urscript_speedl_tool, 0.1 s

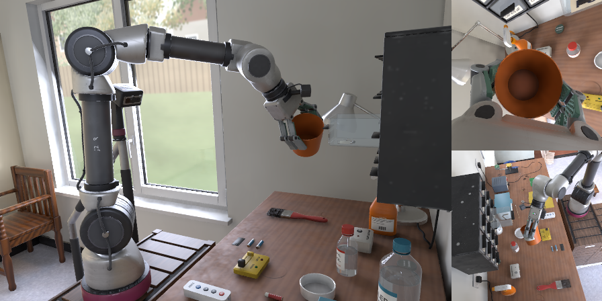R 212 150 883, 57 77 30, -58 63 -52, 87. Camera 1395, -1 21 98, 100 5 0

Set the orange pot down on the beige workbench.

speedl(in_tool([-0.045, 0.056, 0.130, -0.48, 0.32, -0.45]), a=5)
rq_move(82)
